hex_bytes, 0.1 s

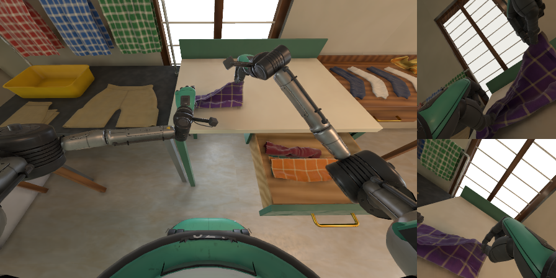R 112 316 512, -12 93 34, -5 -35 94, 0, tips 14 43 123, 16 53 124, 6 45 63, -10 43 56, -22 42 51. L -65 390 498, 4 64 77, 3 77 -64, 18, tips 16 -23 125, 16 -70 126, 6 -44 74, -10 -40 66, -21 -39 60. Base. Head 0 48. Camera 1295, 0 82 58, 100 0 0

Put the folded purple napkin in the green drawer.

800800800800800800FFF8008008008008008008008008008008008008008008007EC7FC803800800800CEB800800800800800800800800800800800800800800800800800800800800
